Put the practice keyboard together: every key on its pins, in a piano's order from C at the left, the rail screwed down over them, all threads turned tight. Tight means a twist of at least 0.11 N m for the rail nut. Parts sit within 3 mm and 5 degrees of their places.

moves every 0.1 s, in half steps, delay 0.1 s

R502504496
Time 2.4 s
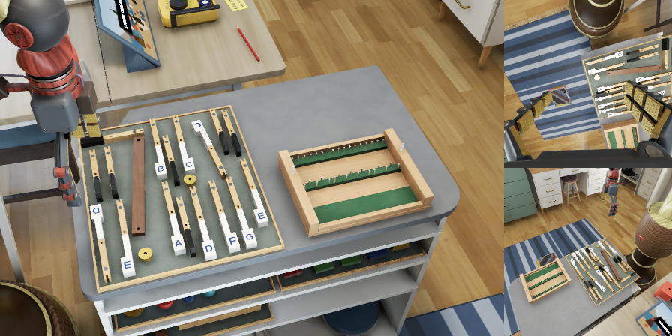C548 R438675404501600499494501600132e360542416

B500498502
B502491508
B504482516
B506473524
B508465531
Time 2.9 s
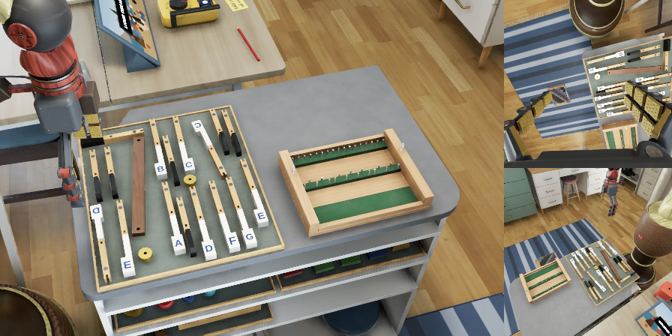C548 R440675403501600499490501599132e363542411

B510457538
B511450545
B513445551
B515440555
B516436557
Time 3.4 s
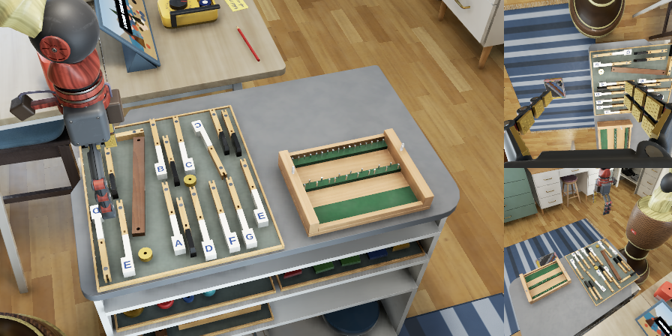C548 R451675398501600499473501596132e373542393

B517433560
R504502499 B517432561
B517432562
B517433561
B516435558
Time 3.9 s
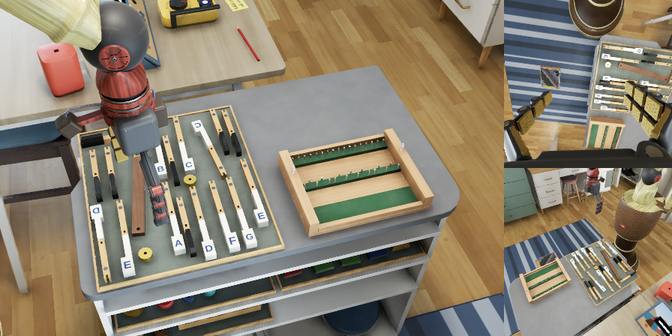C548 R467675394501600499452501588132e392542373

B515439555
B514443551
B511446545
B511454540
B511463533
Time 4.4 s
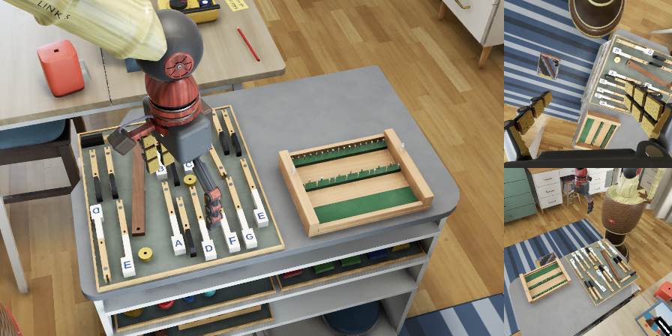C548 R483676394500600500437500577132e409542360

B507472526
B504482518
B502491509
B500496505
B501494510
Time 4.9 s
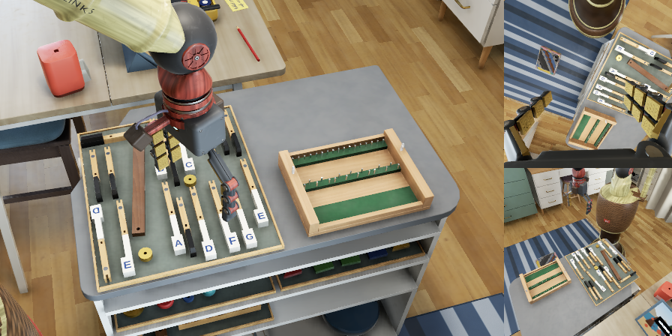C548 R484675395501600500432501573132e413541355

B504487520
B507479532
B509471543
B511465552
B513460561
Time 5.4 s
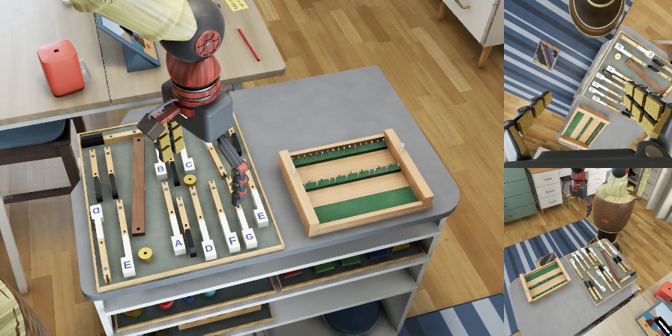C548 R487675403501600500423501564132e421541354

B515455568
B517451573
B518448577
B518447579
B519447580
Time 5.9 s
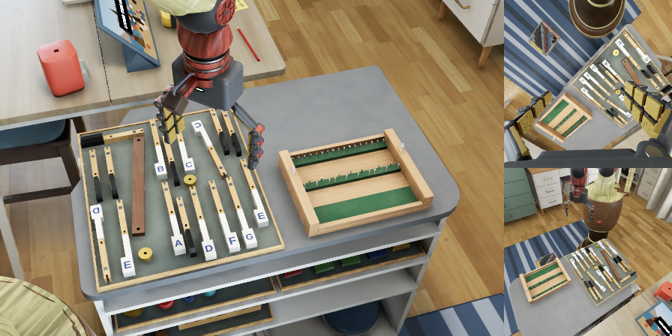C548 R489675419501600500409501541132e439541354

B519448579
B518450576
B516453571
B514457565
B513461557
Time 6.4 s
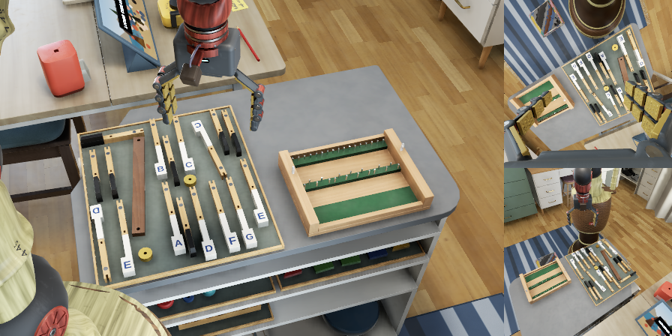C548 R487675435501600500401501514132e456541359

B511467548
B508474539
B505481528
B503489517
hold
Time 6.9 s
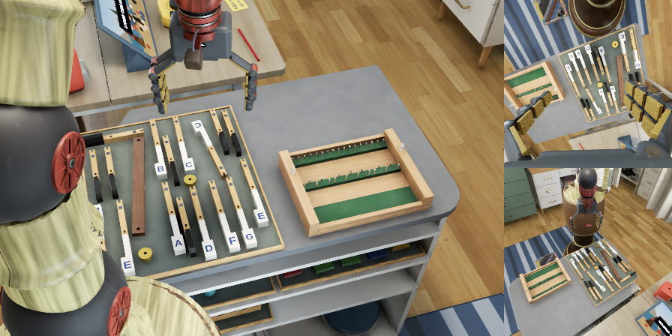C548 R484675442501600500400501501132e464541362

hold
hold
hold
R500514510500498500500
R499528526498494501460
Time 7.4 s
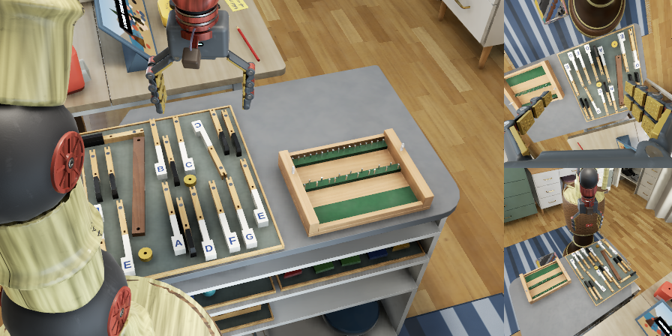C548 R483677444501600500400501500132e464542364

R495546545498490501460
R495562562501488502460
R493576573501484502500
R494582581503482500500
R493584583503482500460
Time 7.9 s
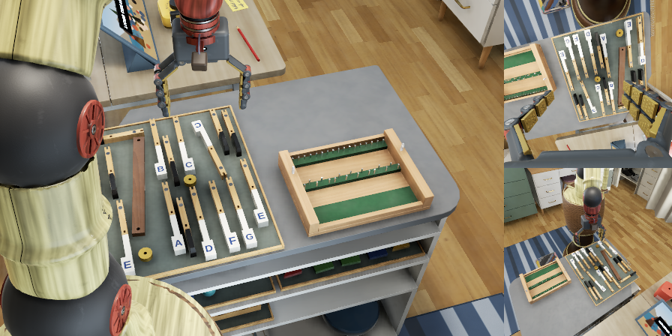C548 R482695463500600499401500486115e467553386

R493584583503482500460
R493584583504482499460
R493582583504482499460
R492582585504482499460
R490584583503484500460
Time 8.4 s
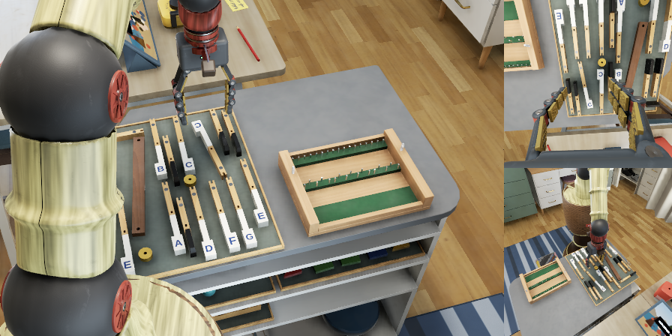C548 R480715484500600499404500472074e468574409

R493584573503486500460
R495580562504486499460
R497574541504490499462
R498568521
R499558506
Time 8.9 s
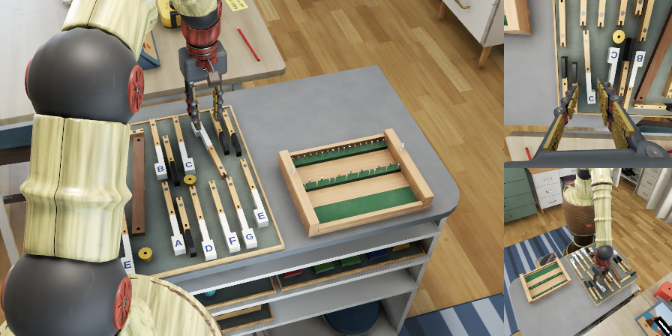C548 R478738498500600499407499463024e468595423

R500544500
R502524499
hold
hold
hold
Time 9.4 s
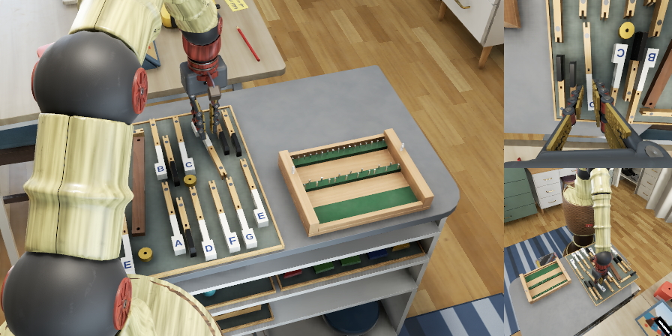C548 R478742498500600500407500463018e468599425

R498510497500498500500
R495520496
R495526496
R497524500
R500518497
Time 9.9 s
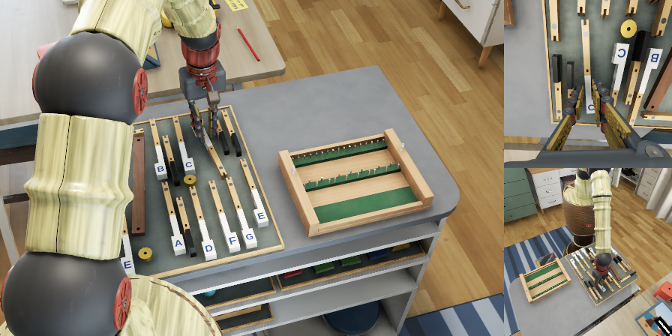C548 R477747498500600499408500462018e468602426

R502508499503500500483
hold
hold
hold
hold
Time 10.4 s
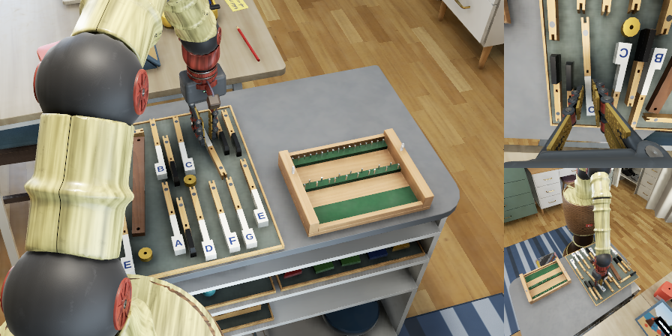C548 R478748498500600501408500462013e468602426

hold
hold
hold
R500498497
R500482497
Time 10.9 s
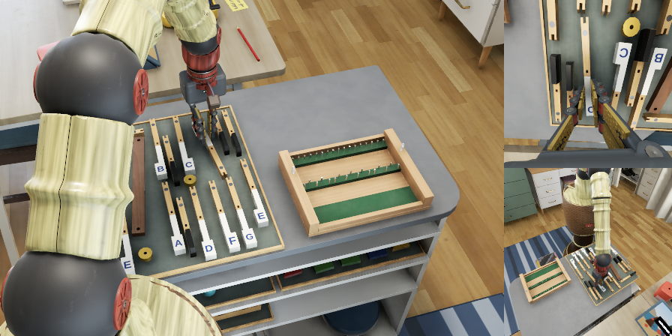C548 R478747498500600500408500462012e468602426

R500460497
R500426497500502500500
R505404494498508501500
R522412482498532501500
R538442468500558500500
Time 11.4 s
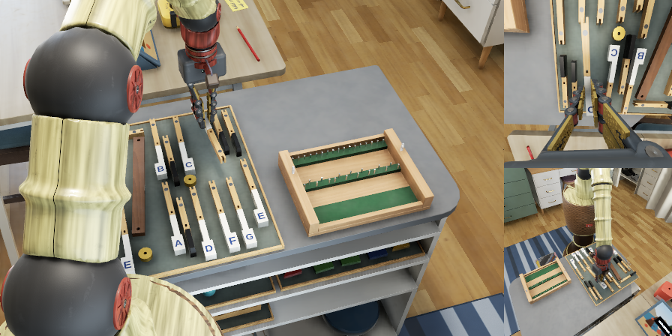C548 R480727496500600501403500477012e469588420

R548474461500574500500
R551492461500578500500
R551502461500578500500
R550502460502580499500
R550500460502580499500
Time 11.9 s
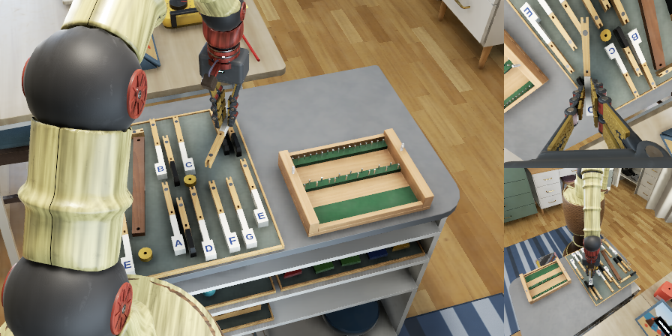C548 R494725486501600503413499549012e475582413

R549500458500578497500
R549500458500578497500
R550500460500578497500
R550500460500578497500
R550502460499580498500
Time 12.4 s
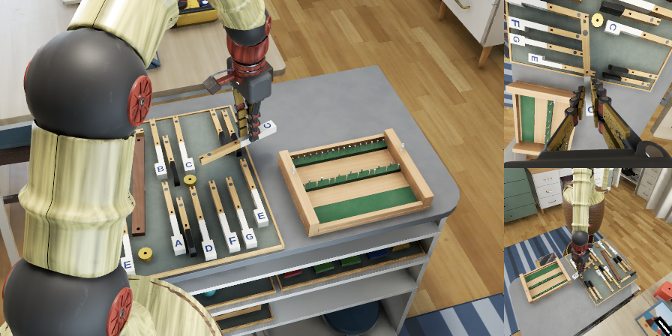C548 R508725475504600502468499595012e482578408

R549502458498580497500
R547500459498578497500
R547500459499578496500
R549500458499580496500
R549500458498580497500
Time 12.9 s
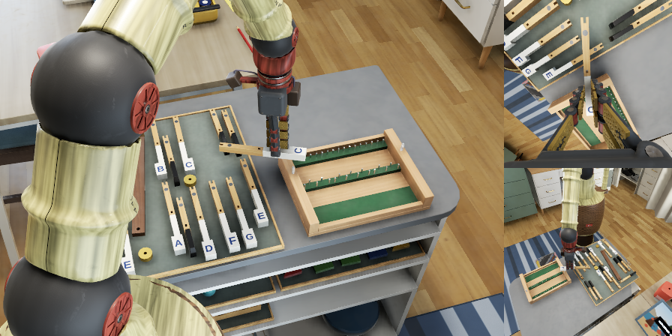C548 R521725464506600498541500591012e488577404

R548500461498578497500
R548500461498578497500
R547502459496578498500
R544508461497576500500
R539516465499568498500
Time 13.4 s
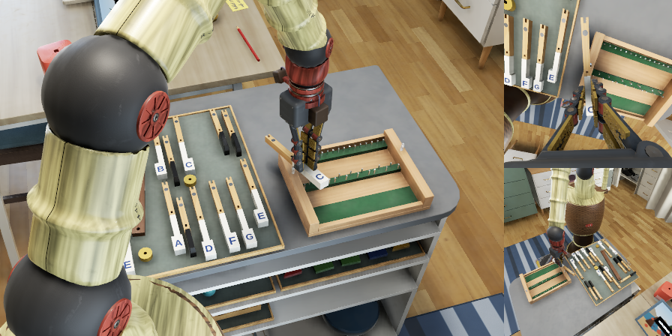C548 R533726455504600492588501548012e497579400

R524528475499544498500
R511534487499520498500
R500524497499506498500
hold
R499500498
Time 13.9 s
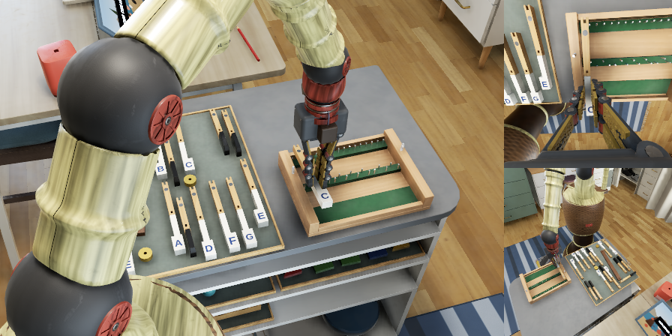C548 R537732452502599490596500528012e500583401

hold
hold
hold
R496502498
R495506496
R495508496
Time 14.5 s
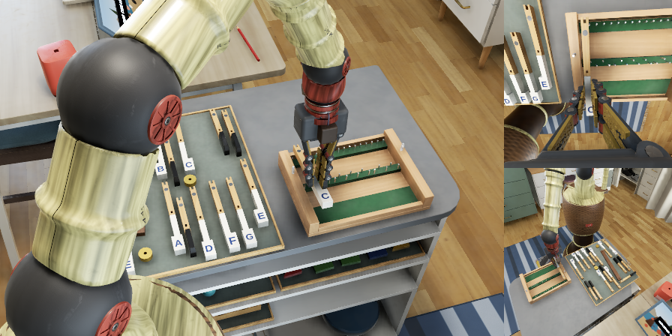C548 R537732451502600490596500528012e501583401

R496508498
R496508498
R496510498
R498512497
R499512498
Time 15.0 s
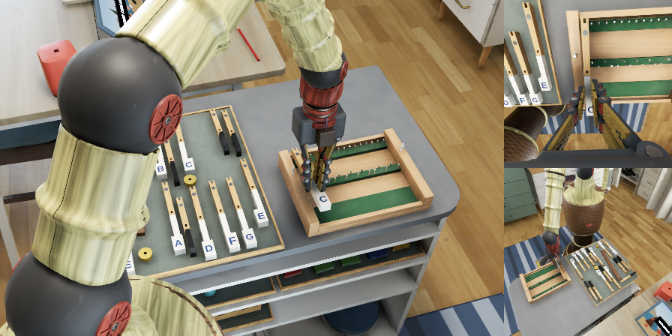C548 R536735451503600490596500528012e501585402

R499512498
R498514497
R498514497
R497512500
R499512498
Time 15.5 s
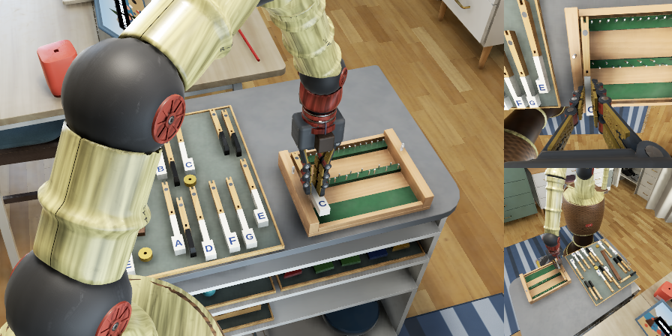C548 R536738451502600491596500528012e502587403

R499514498500500500510
R499510498499500498505
R496506498499500498500
hold
R499500498
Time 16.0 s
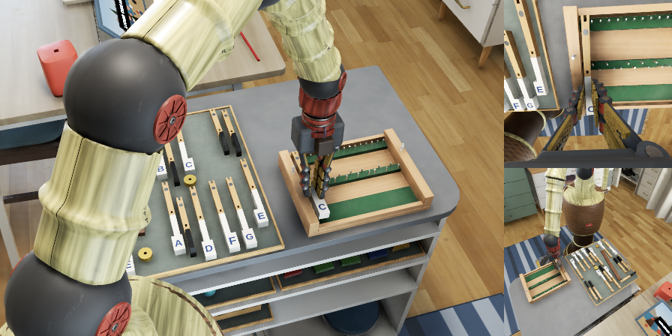C548 R536740451503600491596500528020e502588404

hold
R499500498
hold
hold
hold
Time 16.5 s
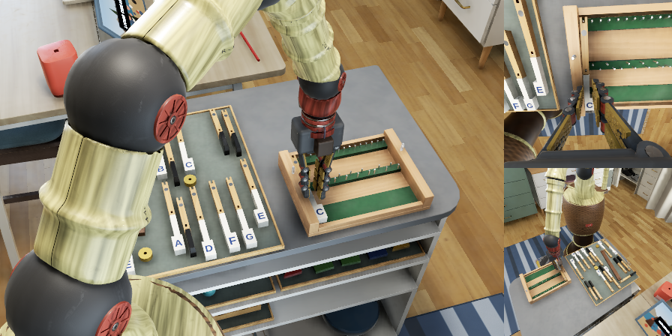C548 R536740451503600491596500528017e502588404

hold
hold
hold
R498500497
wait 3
R496482498
R491464494
R467450484
R434452469501500502500
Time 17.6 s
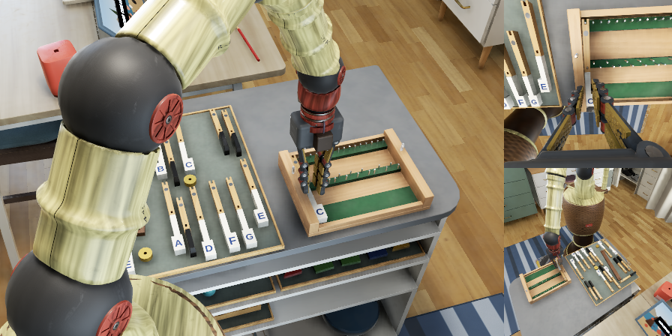C548 R533734449503600491596500528017e499582401

R407468459504500502500
R390490453504500502500
R382502449504500502500
R384502450504500502500
R384502448504502502500
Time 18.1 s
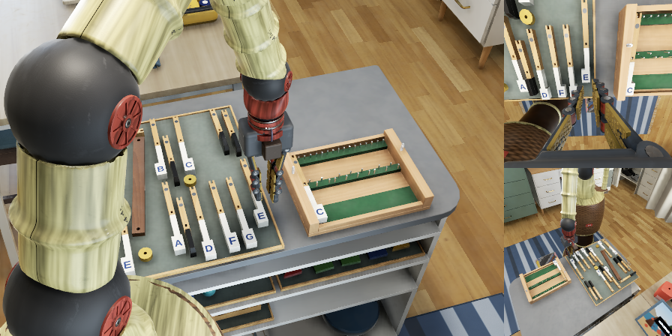C548 R505729438502600496596499528017e483570394

R384502448505502504500
R388504450505500504500
R396510454504500502500
R421532465502500503500e463508514
R452554478e484526533
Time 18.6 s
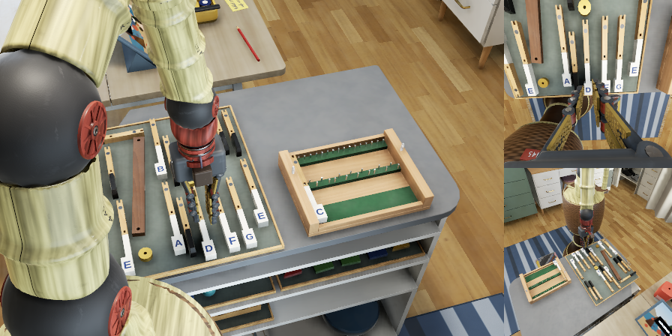C548 R477732426501600500596499528017e469566391

R480558490e498536538
R495550496
R502528499
hold
hold
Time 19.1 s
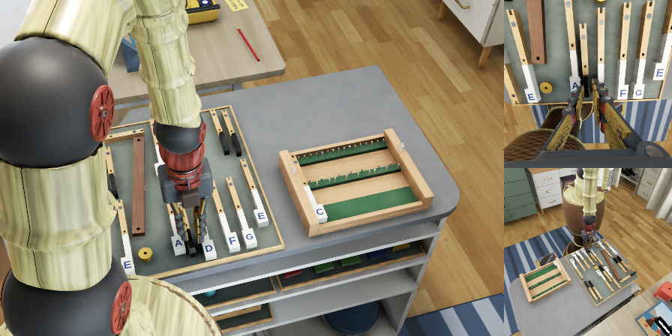C548 R474742425500600499596500528017e469573398

hold
hold
hold
hold
R502502499
hold
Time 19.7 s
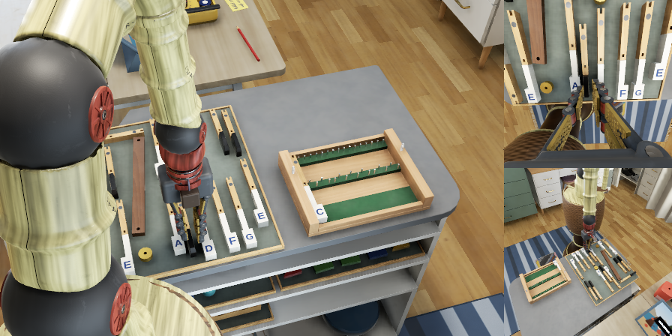C548 R474742425500600500596500528017e469573398

R502502499
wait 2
R497508500
R494514499502500499500
R494518499
R497516500
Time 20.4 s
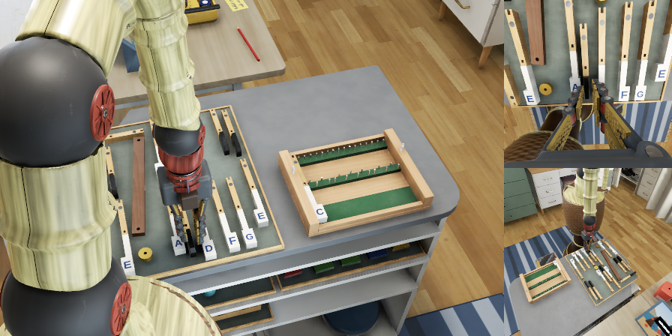C548 R473744425500600500596500528017e469575399

R499512498
R500508497500500500483
hold
R500502497
hold
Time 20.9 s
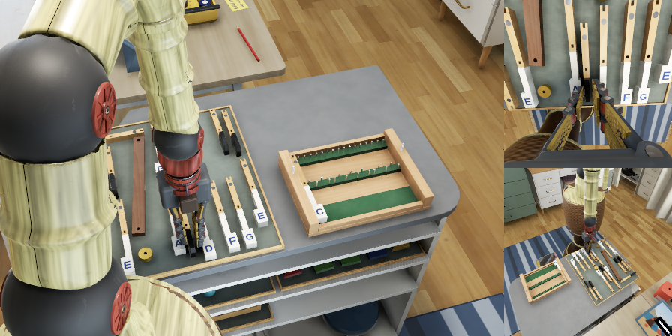C548 R473746425500600500596500528013e469577400

hold
hold
hold
hold
R502498499
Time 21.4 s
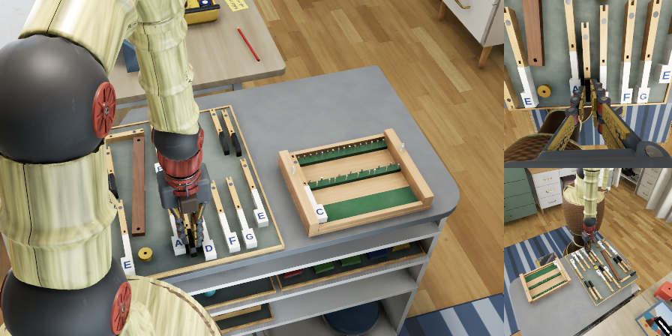C548 R473746425500600500596500528010e469577400

R500484497
R500462497
R502432499
R511410505
R542418517
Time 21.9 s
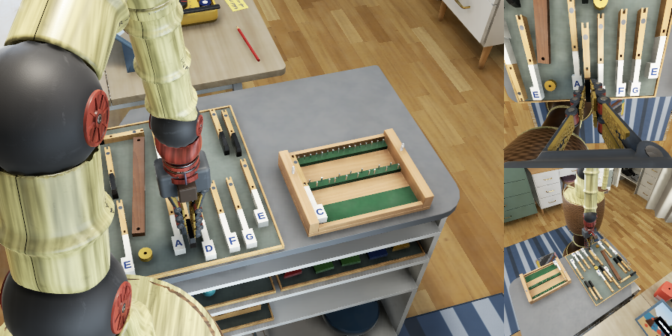C548 R474732425501600501596499528010e467566391

R576442531
R603472545498500501500
R615492551
R619502550500500500500
R618502548
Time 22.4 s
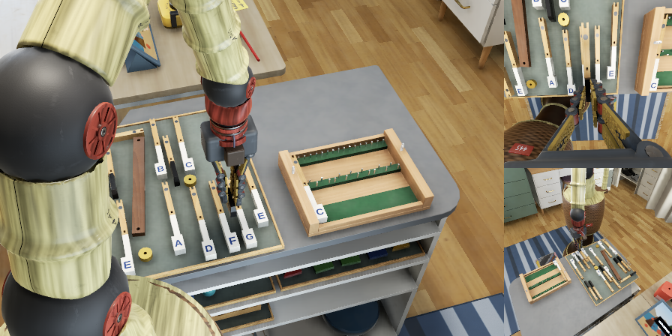C548 R500724437499600500596501528010e481565390

R617502547
R615502548
R615502548
R609506545
R586522534
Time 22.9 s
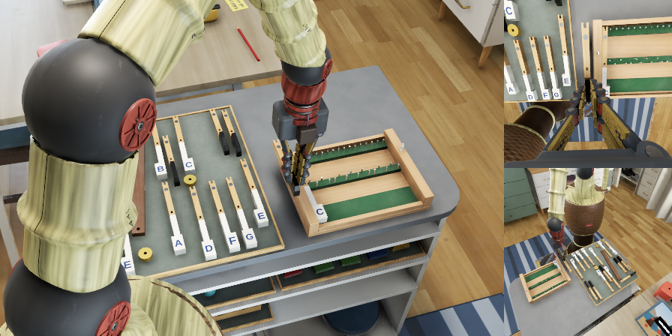C548 R534725450499600499596501528010e497574395

R559538524
R530546511
R510542503
R499526498
hold
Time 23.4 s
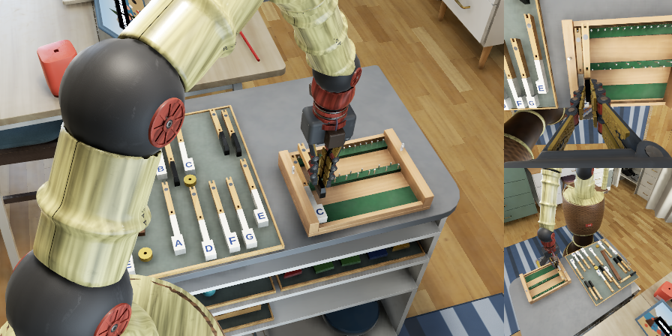C548 R539734453500600500596500528010e503583399

hold
hold
hold
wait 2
R496500498
hold
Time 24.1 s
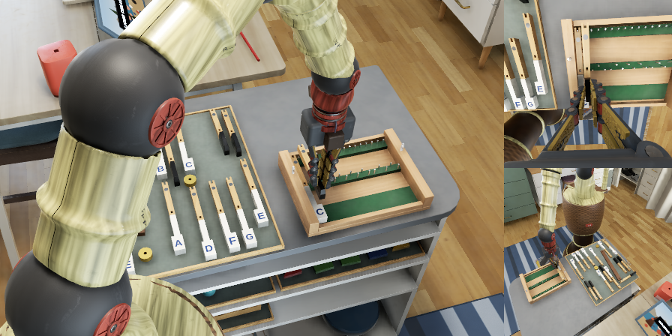C548 R539734453500600500596500528010e503583399

hold
hold
R499506498
R498512497
R498514497
R499512498503498500500
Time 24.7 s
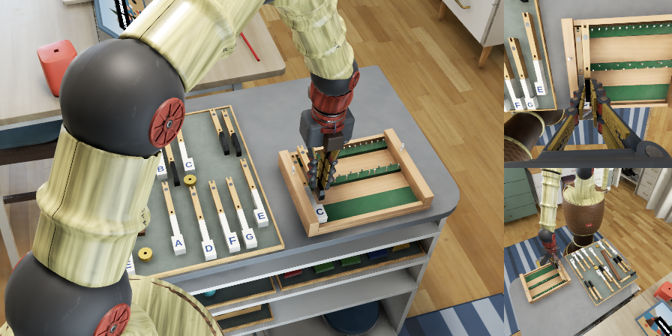C548 R539735452500600500596500528010e504584400

R499510498
R499512496
R498510497
R499510498
R499510498
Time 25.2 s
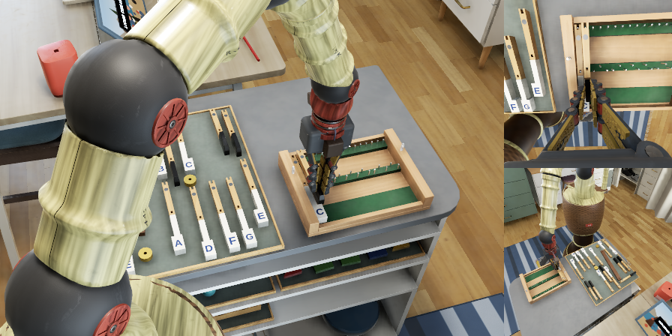C548 R539738452500600501596500529010e505586400

R499512498
R499514498
R497516500500500500510
R499510498500500500505
hold
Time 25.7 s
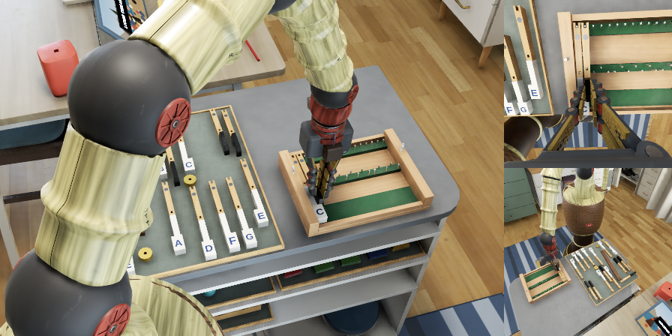C548 R539741452499600500596501529010e505588402

hold
hold
hold
hold
hold
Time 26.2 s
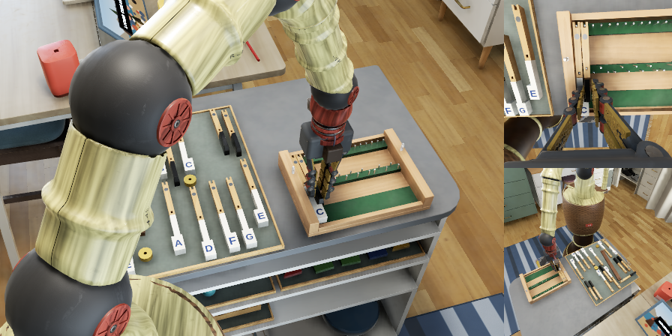C548 R539742452499600501596500529015e505588402

hold
hold
R497500500
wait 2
R498500497
hold
R499496498
R499482498
R493464497
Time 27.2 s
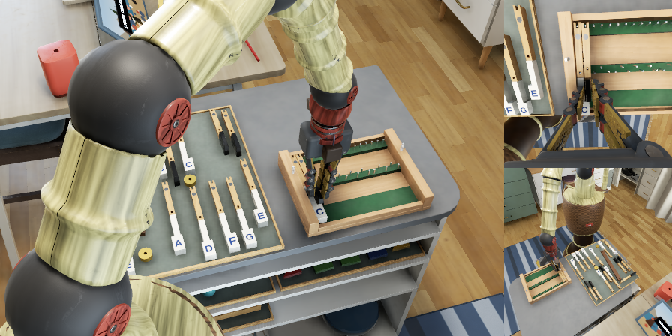C548 R539740452499600500596501529015e505587401

R470448496
R443444492499500498506
R410462488
R387486487
R379500485498502501500
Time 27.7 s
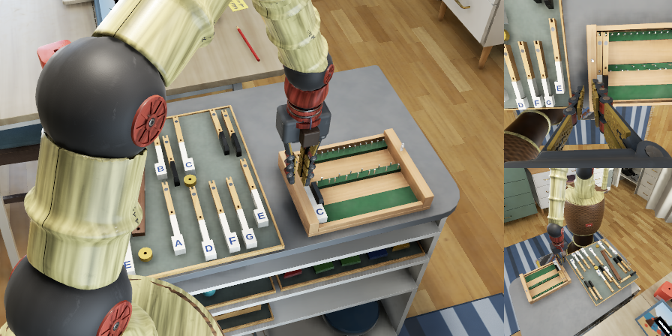C548 R518729450501600500596499528017e493575398

R378502484
R378502484
R378502484
R384506485
R392514486501502502496
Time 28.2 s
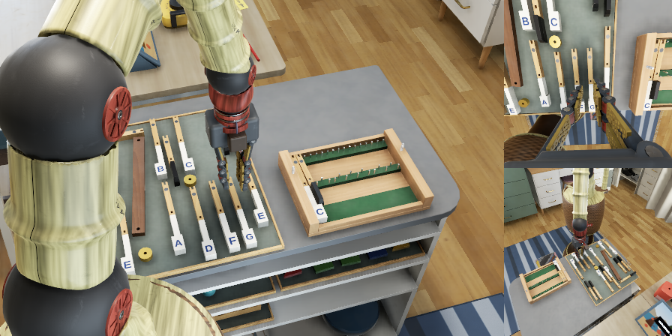C548 R486730447501600500596499528021e475570398

R420534488
R453552492
R480556497
R497546500
R502526499500500500500
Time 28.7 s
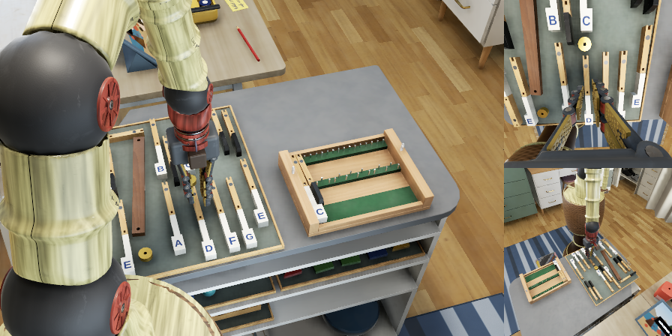C548 R477742446500600500596500527017e469577404

hold
hold
hold
hold
R502502499
R504504499
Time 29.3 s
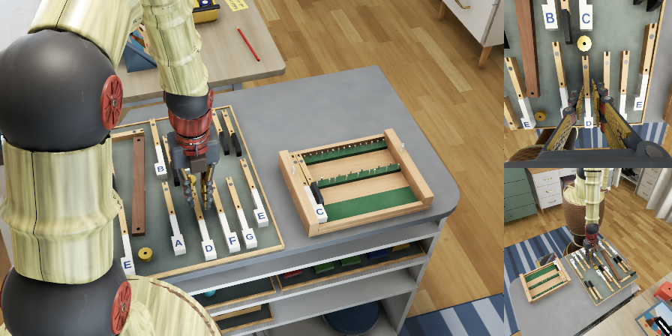C548 R477742446500600500596500527017e469578405

hold
hold
R499500498
hold
R499504498
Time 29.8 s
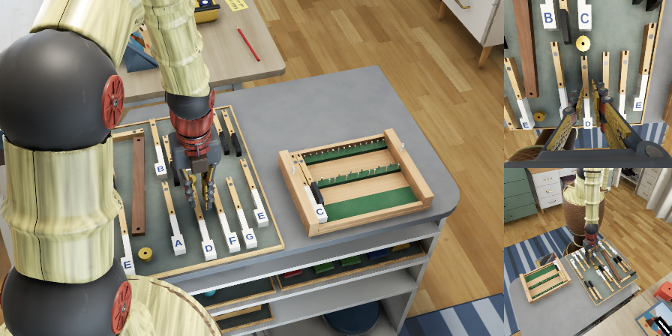C548 R477742446500600500596500527017e469578405

R496512498
R494518499
R496520498
R499520498
R500518497
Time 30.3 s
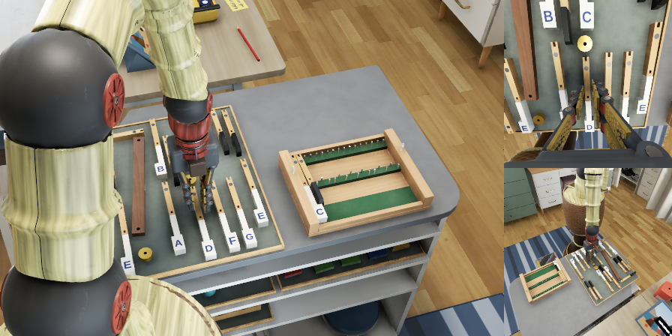C548 R476746446500600500596500527017e469581407

R502514499
R500510500
R500506500500500500483
hold
hold
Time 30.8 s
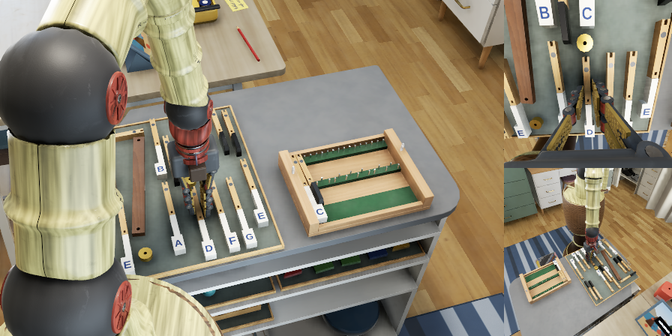C548 R476749446500600500596500527017e469583408

hold
hold
hold
hold
hold
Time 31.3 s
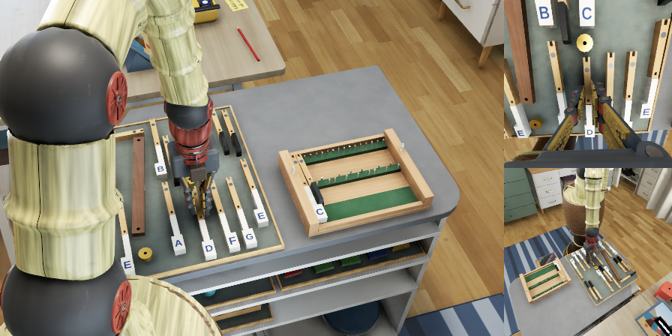C548 R476749446500600500596500527012e469583408

R500492497
R500474497
R502448499
R502424499
R519416506
